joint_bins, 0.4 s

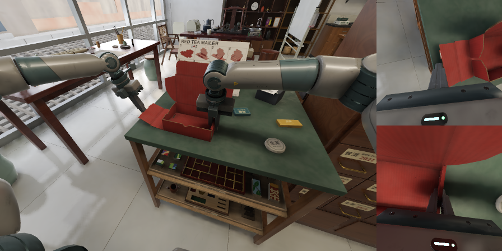R joints 104 13 -99 97 -90 84 -89, 613 11 17, 21 -6 -98, -13 -99 4, 10. L joints 111 58 -113 93 111 -67 22, 656 358 22, 17 -30 -94, -17 -95 27, 0. Torso joints 518. Base. Head 13 41. Camera 135 19 432, 74 17 -65, 22 -98 0

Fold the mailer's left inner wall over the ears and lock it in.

128 128 128 128 128 128 128 16 142 121 127 132 134 121 139 0 128 128 128 128 128 128
